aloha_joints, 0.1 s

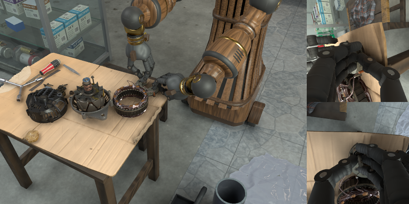R joints 10 -2 90 4 -101 -101, 501 -199 544, -2 10 -99, -21 97 10, 4, tips 0 -9 144, 23 6 146, 0 13 147, -23 6 146. L joints 36 -14 26 45 -81 -117, 513 -111 526, -30 -79 -54, 20 50 -84, 0, tips 0 7 144, 23 -3 145, 0 -7 147, -23 -8 147. Torso joints 583. Camera 1271 288 1242, -64 -37 -68, -48 88 -2
[0.633, -0.244, 0.448, 0.786, -1.411, -2.037, 0.00, 0.000, 0.007, 0.144, 0.023, -0.003, 0.145, 0.000, -0.007, 0.147, -0.023, -0.008, 0.147, 0.174, -0.037, 1.571, 0.064, -1.761, -1.764, 0.03, 0.000, -0.009, 0.144, 0.023, 0.006, 0.146, 0.000, 0.013, 0.147, -0.023, 0.006, 0.146, 0.583]

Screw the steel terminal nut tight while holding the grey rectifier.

[0.637, -0.245, 0.438, 0.786, -1.406, -2.038, 0.00, 0.000, 0.004, 0.143, 0.023, -0.003, 0.145, 0.000, -0.002, 0.145, -0.023, -0.003, 0.146, 0.172, -0.037, 1.567, 0.065, -1.758, -1.764, 0.07, 0.000, -0.012, 0.144, 0.023, 0.009, 0.146, 0.000, 0.016, 0.147, -0.023, 0.009, 0.146, 0.582]
